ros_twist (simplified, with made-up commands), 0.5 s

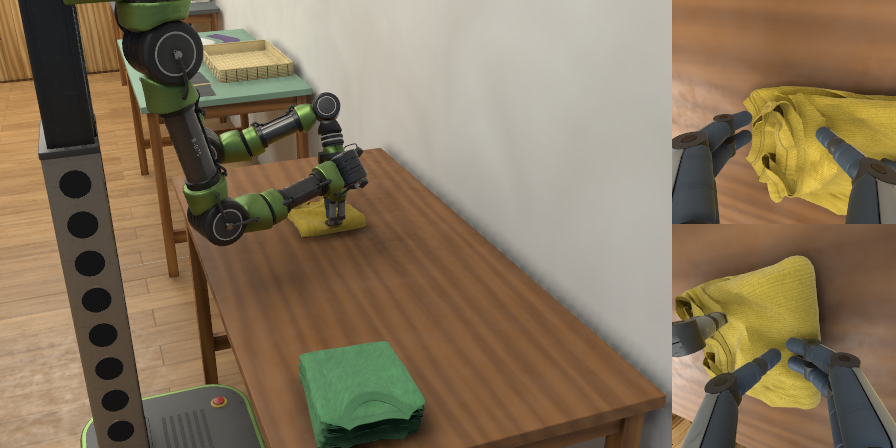R 483 45 36, 0 34 -94, -1 -94 -34, 5, tips 0 -12 145, 12 11 147, -12 11 147. L 525 162 52, 0 20 -98, 1 -98 -20, 70, tips 0 44 145, 12 -43 147, -12 -43 146. Base. Camera -49 -1675 876, 27 86 -43, 95 -31 -3

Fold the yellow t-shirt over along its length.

right_twist: {linear: {x: 0.000, y: 0.000, z: -0.019}, angular: {x: 0.00, y: 0.00, z: 0.00}}
right_gripper: {position: 0.006}
right_thumb: {thumb_x: 0.000, thumb_y: 0.000, thumb_z: 0.000}
right_index: {index_x: 0.000, index_y: 0.000, index_z: 0.000}
right_middle: {middle_x: 0.000, middle_y: 0.000, middle_z: 0.000}
left_twist: {linear: {x: 0.000, y: 0.000, z: -0.022}, angular: {x: 0.00, y: 0.00, z: 0.00}}
left_gripper: {position: 0.071}
left_thumb: {thumb_x: 0.000, thumb_y: 0.000, thumb_z: 0.000}
left_index: {index_x: 0.000, index_y: 0.000, index_z: 0.000}
left_middle: {middle_x: 0.000, middle_y: 0.000, middle_z: 0.000}
cmd_vel: {linear: {x: 0.000, y: 0.000}, angular: {z: 0.000}}
